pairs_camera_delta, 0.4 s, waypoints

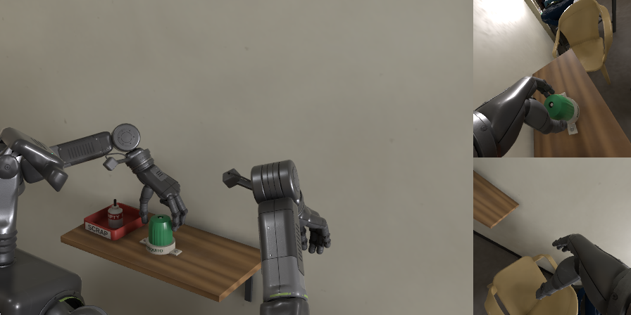R 103 187 1472, -4 92 38, 56 -30 78, 96, tips 15 -12 123, 21 106 124, 4 106 125, -13 107 122, -28 104 102. L -185 156 1926, -3 92 39, -92 -18 35, 65, tips 21 -6 125, 22 -87 126, 5 -85 126, -10 -42 57, -22 -41 51. Base. Camera 962, 4 -92 -38

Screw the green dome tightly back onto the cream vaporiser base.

R: position x=+0 y=+0 z=+0 | L: position x=-12 y=-60 z=-29 rotation rx=+0.4 ry=-10.7 rz=-4.3 grip=+20 thumb thumb_x=-5 thumb_y=+10 thumb_z=+0 index index_x=+1 index_y=-10 index_z=+0 middle middle_x=+1 middle_y=-11 middle_z=+0 ring ring_x=+0 ring_y=+2 ring_z=+8 little little_x=+1 little_y=+3 little_z=+6 | base forward=+0 left=+0 turn_left=+0.0
